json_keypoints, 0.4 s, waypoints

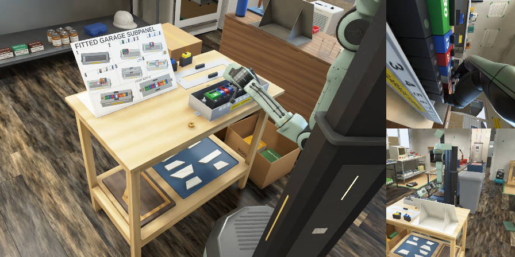R 498 160 76, 49 -65 -58, 82 58 5, 22, tips 16 28 148, 20 85 150, 8 54 76, -13 52 67. Base. Camera -681 572 797, 75 -14 -64, -9 -99 10
{"arm": {"points": [439.5, 237.8, 146.3, 481.2, 148.1, 75.2, 515.6, 172.4, 77.1], "thumb": [15.6, 27.8, 147.8], "index": [19.6, 84.6, 149.7], "middle": [8.4, 53.6, 76.2], "ring": [-13.3, 52.1, 67.5]}, "base": [0.0, 0.0, 0.000]}

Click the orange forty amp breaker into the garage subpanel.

{"arm": {"points": [438.2, 235.0, 134.0, 486.4, 150.4, 62.6, 507.9, 165.9, 63.7], "thumb": [21.1, 48.7, 143.3], "index": [23.4, 61.8, 143.7], "middle": [8.4, 52.8, 76.8], "ring": [-13.3, 52.2, 67.5]}}
